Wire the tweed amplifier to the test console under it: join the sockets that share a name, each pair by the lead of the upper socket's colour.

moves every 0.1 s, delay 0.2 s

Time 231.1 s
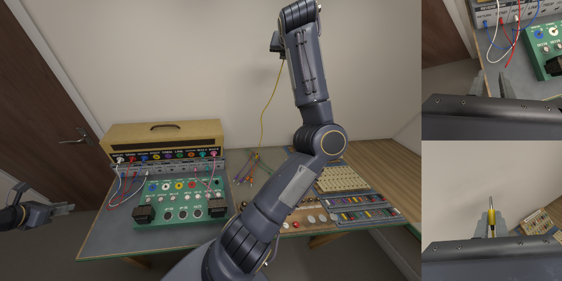C541 R575531409538547580590500456013e571565317 L358645315516580558597500474027e361606204 E460541

hold
hold
hold
hold
hold
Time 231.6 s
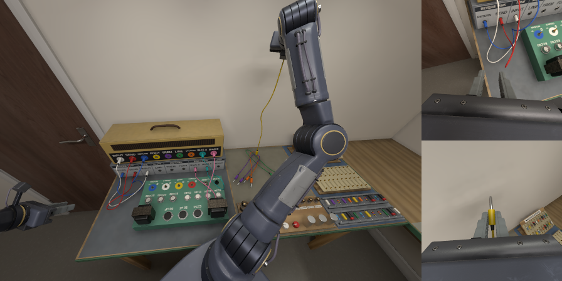C541 R575531409538547580590500456013e571565317 L358645315516580558597500474027e361606204 E460541

hold
hold
hold
hold
hold
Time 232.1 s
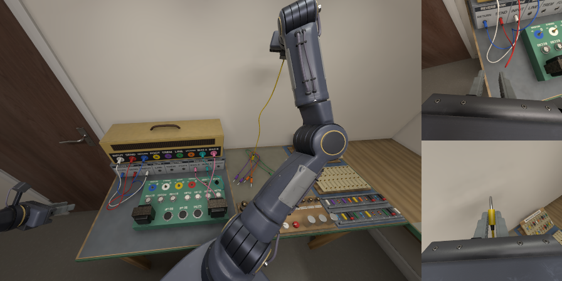C541 R575531409538547580590500456013e571565317 L358645315516580558597500474027e361606204 E460541

hold
hold
hold
hold
hold
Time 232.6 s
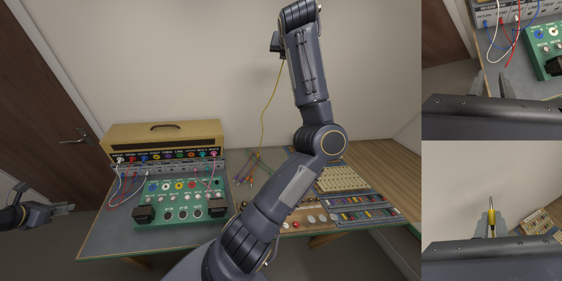C541 R575531409538547580590500456013e571565317 L358645315516580558597500474027e361606204 E460541

hold
hold
hold
hold
hold
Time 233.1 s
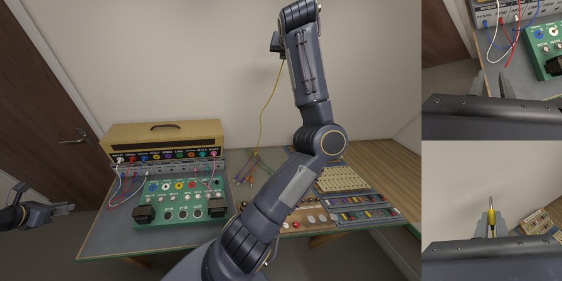C541 R575531409538547580590500456013e571565317 L358645315516580558597500474027e361606204 E460541

hold
hold
hold
hold
hold
